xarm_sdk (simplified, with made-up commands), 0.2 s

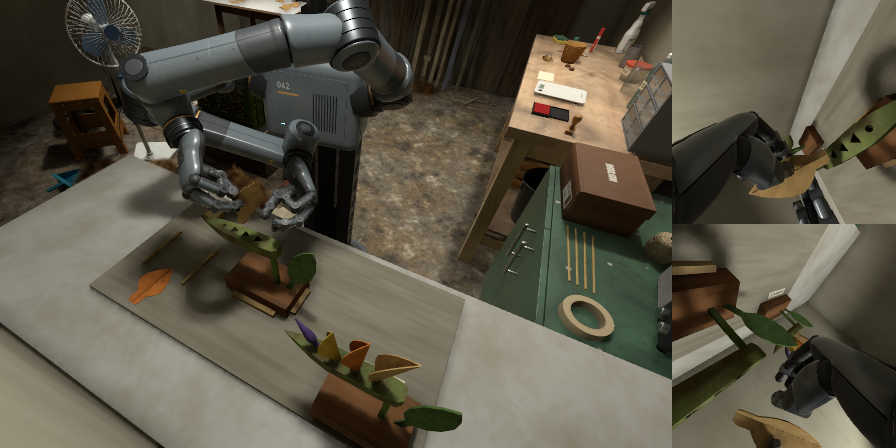R 521 71 234, 93 -36 -4, 34 91 -25, 14, tips 17 32 124, 25 62 125, 6 62 125, -13 41 67. L 545 11 278, -14 79 -60, -99 -10 10, 0, tips 17 -40 123, 24 -52 124, 6 -52 123, -14 -43 56. Base. Camera 935 305 691, -68 -18 -71, -29 96 4
right.set_servo_cartesian([521.1, 70.5, 233.9, -98.3, 75.3, -119.0])
right.set_gripper_position(120)
right.move_thumb(16.9, 31.8, 124.0)
right.move_index(24.8, 61.7, 125.0)
right.move_middle(5.6, 62.1, 124.7)
right.move_ring(-13.1, 40.6, 66.8)
left.set_servo_cartesian([544.6, 10.6, 277.8, 170.1, 52.4, -92.0])
left.set_gripper_position(0)
left.move_thumb(17.0, -39.5, 122.8)
left.move_index(24.0, -52.4, 124.3)
left.move_middle(5.6, -52.0, 122.9)
left.move_ring(-13.6, -42.9, 56.2)
base.move(0.0, 0.0, 0.0)

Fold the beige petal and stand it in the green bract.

right.set_servo_cartesian([521.4, 71.3, 233.9, -98.3, 75.3, -118.9])
right.move_thumb(17.0, 31.8, 124.1)
right.move_index(24.9, 62.0, 125.4)
right.move_middle(5.6, 62.2, 125.1)
right.move_ring(-13.2, 40.7, 66.8)
left.set_servo_cartesian([546.2, 28.6, 259.8, 169.2, 53.4, -93.3])
left.set_gripper_position(2)
left.move_thumb(20.0, -58.9, 114.2)
left.move_index(23.1, -41.4, 119.6)
left.move_middle(5.6, -44.7, 119.1)
left.move_ring(-13.5, -43.2, 56.3)
